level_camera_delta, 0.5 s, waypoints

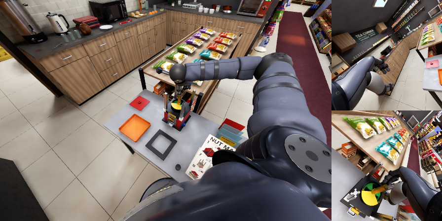R 88 456 492, 1 100 -1, 47 0 88, 22, tips 9 29 123, 25 66 125, 5 65 124, -10 42 57, -22 41 52. L -514 263 125, -1 82 57, 2 57 -82, 35, tips 15 -22 124, 24 -71 125, 7 -71 125, -10 -40 66, -22 -39 59. Base. Head -27 52. Camera 737, 0 79 61, 100 0 0

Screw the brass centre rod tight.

R502499500500439500506t505497501i499501500m501503501r500499505l501498507 L501499500500500500499t500500500i500501500m500500500l501500500 B500500500
